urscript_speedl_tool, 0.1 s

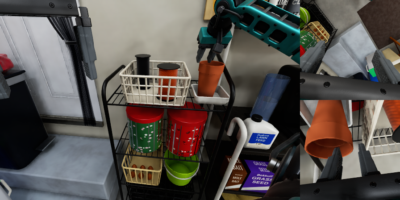R 219 120 572, 2 82 58, -100 0 3, 34. L -137 64 184, 0 100 0, -79 0 -62, 94. Camera 309, 0 48 88, 100 0 0

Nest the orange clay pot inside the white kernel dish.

speedl(in_tool([0.005, 0.000, -0.162, 0.00, 0.00, 0.00]), a=5) # right
rq_move(163) # right
speedl(in_tool([0.000, 0.000, 0.000, 0.00, 0.00, 0.00]), a=5) # left
rq_move(0) # left
